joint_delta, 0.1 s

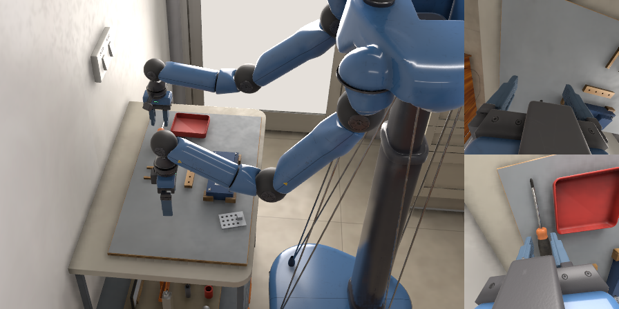R joints 11 41 54 0 -95 84, 653 -325 72, 0 0 -100, -100 9 0, 36. L joints -12 28 86 0 -114 12, 578 110 124, 0 0 -100, 0 -100 0, 94. Torso joints 693. Base. Camera 376 1392 1468, 1 -74 -67, -100 -1 0

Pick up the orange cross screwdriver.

R500500468500531500500 B500500500
